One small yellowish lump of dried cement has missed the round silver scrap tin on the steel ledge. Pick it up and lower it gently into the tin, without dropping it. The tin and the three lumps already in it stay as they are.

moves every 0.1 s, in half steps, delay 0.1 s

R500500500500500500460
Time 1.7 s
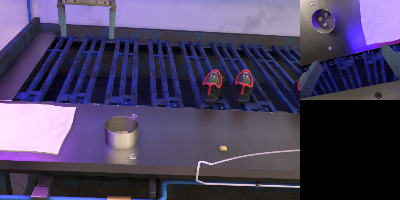C528 R464576470500600500400500498110

R513506498500496500460
R533512493500490500460
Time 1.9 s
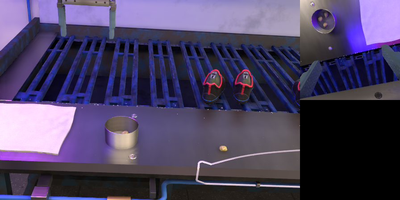C528 R464576470500600500400500498110

R559524488500482500500
R581534485500474500460
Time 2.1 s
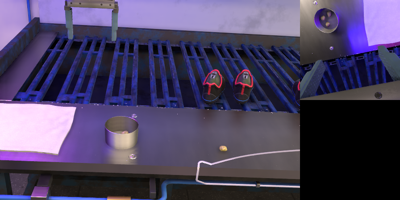C528 R468578469500600500400500494087

R597542480500470500470
R603544478500470500500
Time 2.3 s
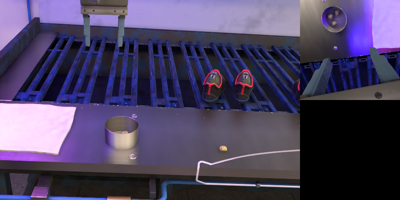C528 R477582467500600500401500483070

R603546478501470498500
R604548479501468498500
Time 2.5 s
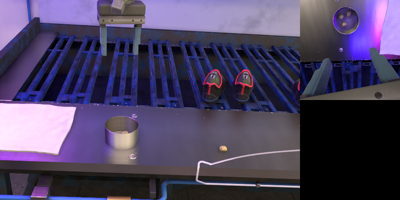C528 R487586465499600500404499473070

R603550478498468499500
R602552480498470499500
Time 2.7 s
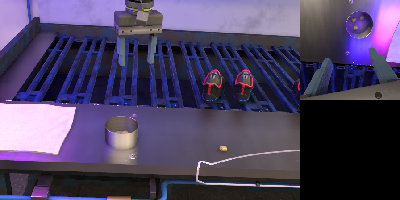C528 R498591462499600501407500462056

R602554480501470498500
R598554478501468498500
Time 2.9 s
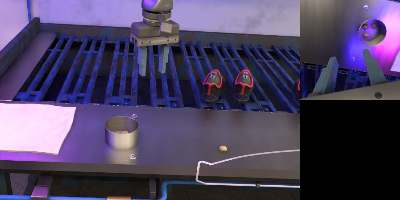C528 R511598460499600500413499450047

R597556480501468498500
R596556482501470498500
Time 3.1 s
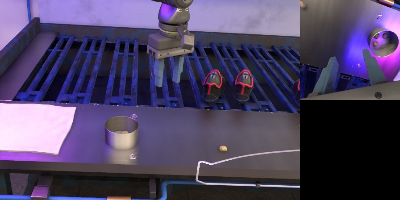C528 R518602458499600500418499442047

R597560480501470498500
R596562479498468499500
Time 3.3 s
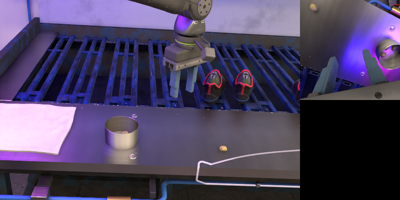C528 R528608456499600500425500434047

R592566481498468499500
R588568484501470498500
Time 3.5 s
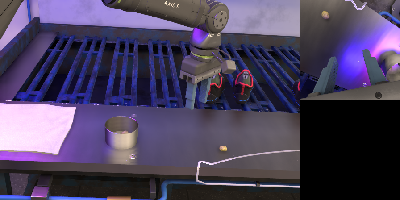C528 R538615454499600500433499426047

R584572484501470498500
R571568486501470498500
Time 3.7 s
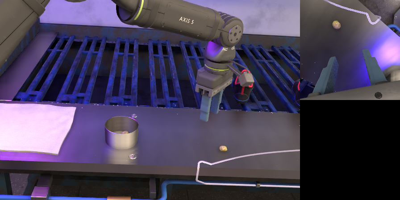C528 R549624451500600500444500417047

R554562488501472498500
R536548492501480498500
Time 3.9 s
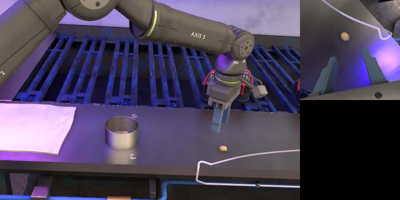C528 R554629450500600500451500413047

R520530497500488500500
hold
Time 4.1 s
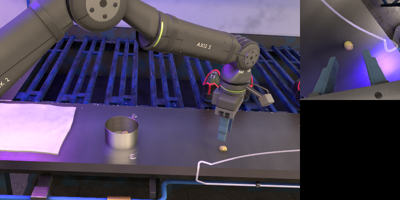C528 R557634450500600500456500410047

hold
hold
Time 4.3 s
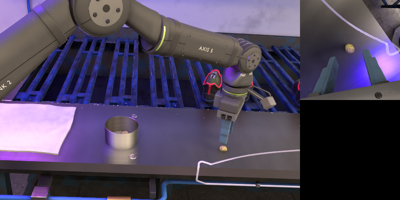C528 R558634450499600500458500409047

R500504500
R500522500
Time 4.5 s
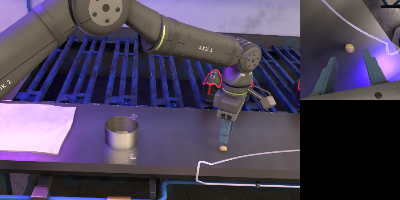C528 R558634450500600500457500409047

R500540500
R500544500
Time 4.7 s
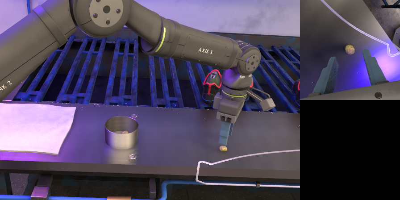C528 R558637450500600500457500409047

R500536500
R500526500
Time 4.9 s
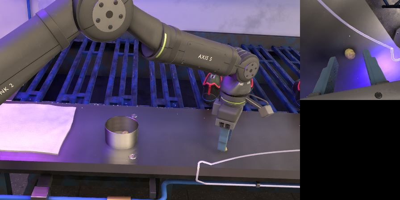C528 R558641450499600500457500410047

R500516500
R500508500
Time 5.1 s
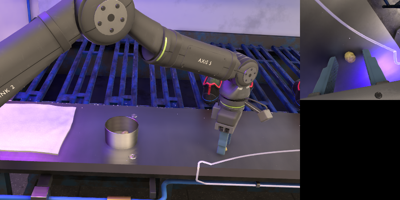C528 R558644450500600500457500410047

hold
hold
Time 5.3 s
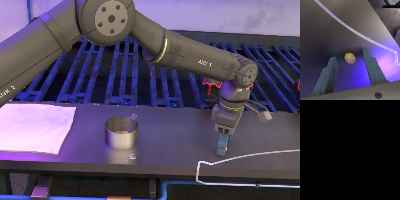C528 R558645450500600500457500410047

R500500500500500500460
R500500500500500500460
R500500500500500500460
hold
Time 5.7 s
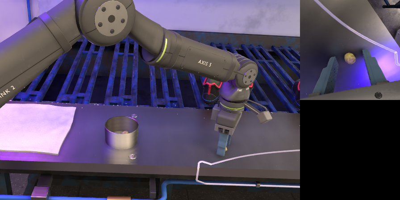C528 R558645450500600500457500410047

R500500500500500500461
hold
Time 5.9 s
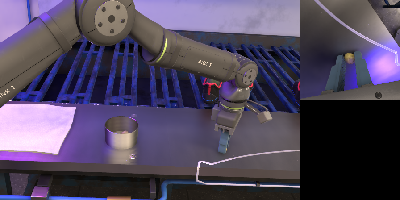C528 R558645450500600500457500410018

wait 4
R493480501
R481458501
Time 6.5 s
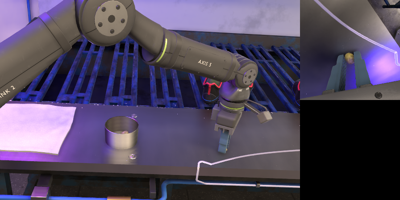C528 R558645450500600500457500410017

R454442505
R425444508
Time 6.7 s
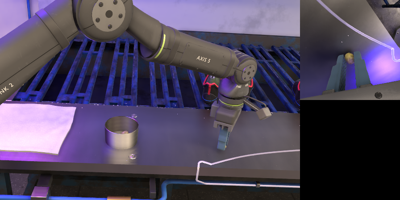C528 R556641450500600500457500410017

R401450510501498503500
R392462510
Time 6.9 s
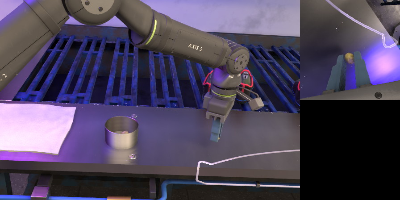C528 R547633451500600500458500409017

R390472511
R385478511501500503500
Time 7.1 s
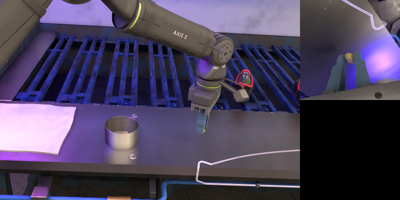C528 R538631452499600501458500409017

R388486510
R385488511501498503500
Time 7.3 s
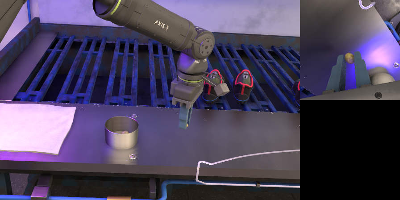C528 R527628453499600501458500409017

R384492512500498504500
R387494512
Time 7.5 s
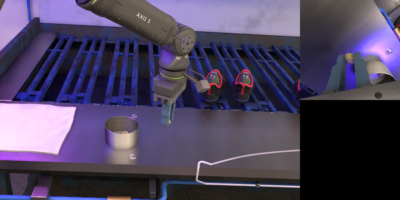C528 R515627454498600501459500409017

R394498511501500503500
R404498510501500503500
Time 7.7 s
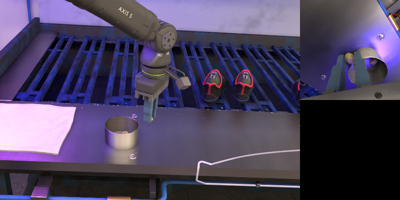C528 R503627455497600501459500409017

R424500507
R450502505501498503500
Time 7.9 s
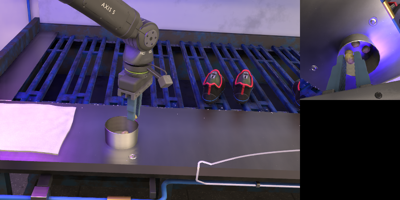C528 R491626457496600502459500409017

R473502504
R490500501
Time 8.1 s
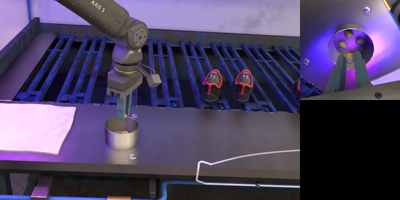C528 R487627457496600502459500409017

hold
hold
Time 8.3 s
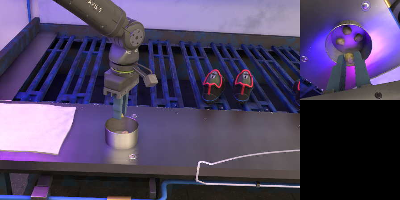C528 R486627457496600502460500408017

R493510505503504504500
R486520509503506506500
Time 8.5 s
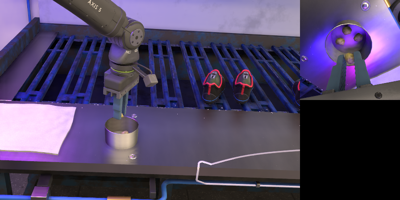C528 R486627457495600502460500409017

R482532508502504508500
R485538508502504505500
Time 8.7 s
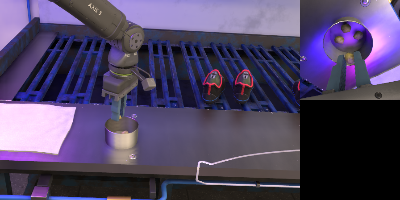C528 R484629458493600503457500410017

R490542506503502504500
R496540503
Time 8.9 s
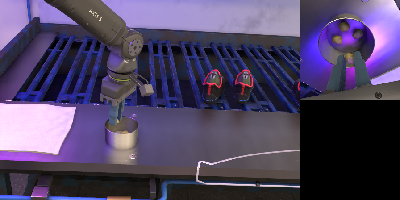C528 R483633459491600504456500410017

R500538500
R500536500
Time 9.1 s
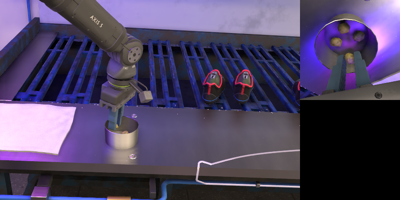C528 R482638459490599505457500410017

R500526500
R500520500
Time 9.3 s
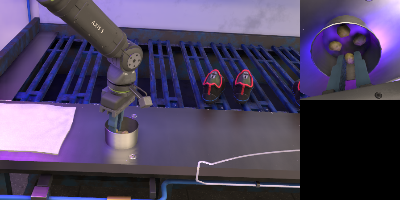C528 R482641459490599505456500410017

R500514500
R500510500
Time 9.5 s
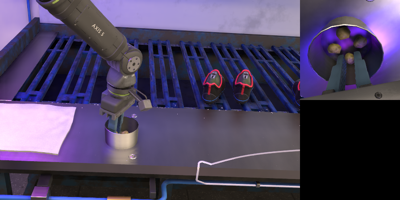C528 R482643459490599505456500410017

hold
hold
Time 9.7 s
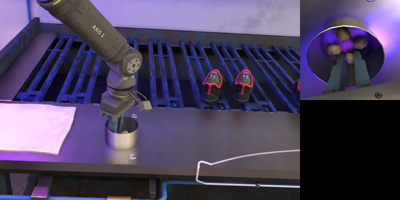C528 R482643459491599505456500410017

R500502500500500500510
R500502500500500500506
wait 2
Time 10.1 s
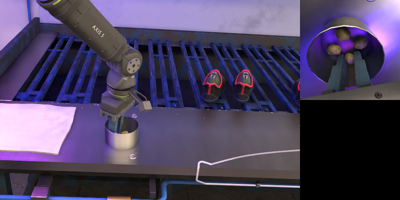C528 R482643459491599505456500410024

R500496500
R500486500
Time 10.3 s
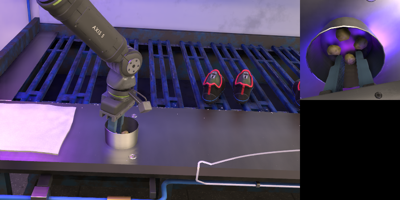C528 R482644459490599505456500410023

R501470498
R503452499
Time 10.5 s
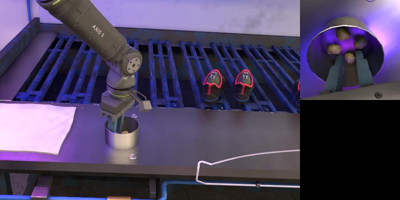C528 R482643459490599505456500410023

R503434499
R505414498
